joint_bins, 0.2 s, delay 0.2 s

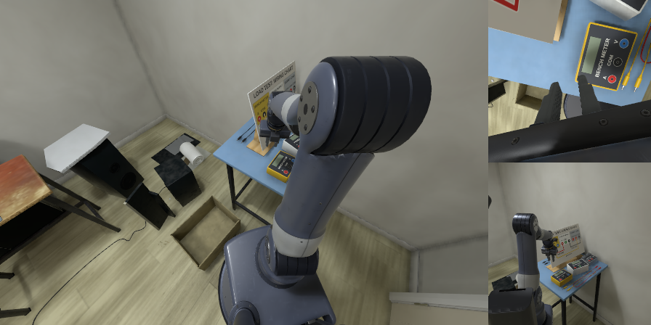R joints 14 17 99 -2 52 8, 457 -103 186, 19 -7 -98, -35 -94 0, 25. Torso joints 469. Base. Camera 13 134 687, 59 -15 -79, -25 -97 0

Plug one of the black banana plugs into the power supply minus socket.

108 145 120 107 115 177 59 128 128 128 128
